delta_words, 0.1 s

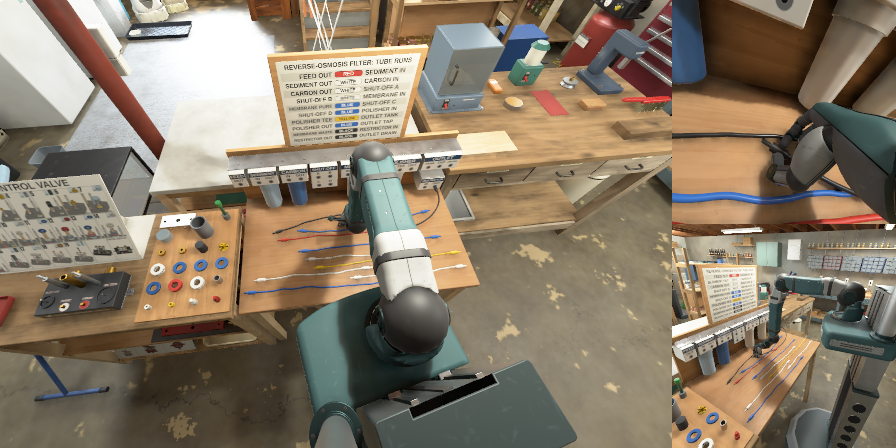R 25 979 628, -35 93 11, 31 0 95, 6, tips 19 29 109, 19 55 109, 7 45 63. Base. Head -18 58. Camera 980, 0 85 53, 100 0 0

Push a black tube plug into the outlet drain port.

R down 2 tipaway 0 open 10t499495498i498512498m500499506 B500500500
